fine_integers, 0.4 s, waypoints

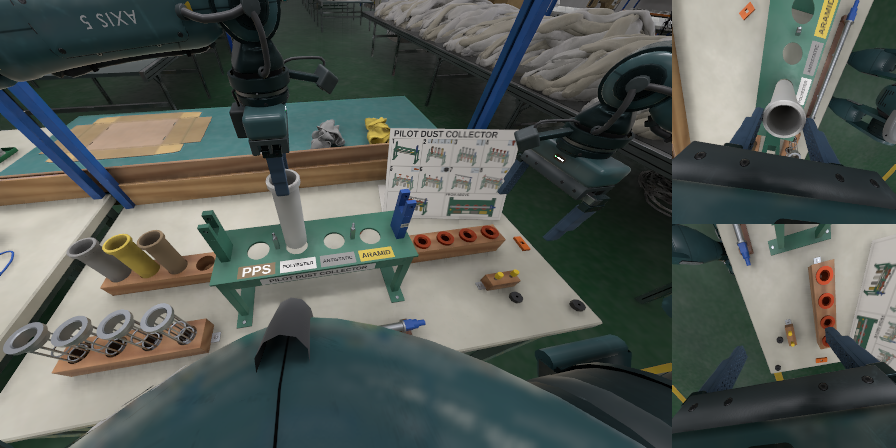R 338 -408 329, -1 0 -100, 100 0 -1, 110. L 429 25 390, 1 0 -100, -100 0 -1, 56. Base. Head -10 48. Camera 107 -13 617, 66 -11 -75, -17 -99 0
33831,-40845,32898,-22190,-22141,33,11000,42853,2513,38979,-22168,22216,-101,5647,0,0,0,-1669,8421

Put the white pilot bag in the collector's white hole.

33817,-40840,32908,-22192,-22142,32,11000,43000,2633,27035,-22176,22215,-118,4800,-2,0,0,-1669,8421
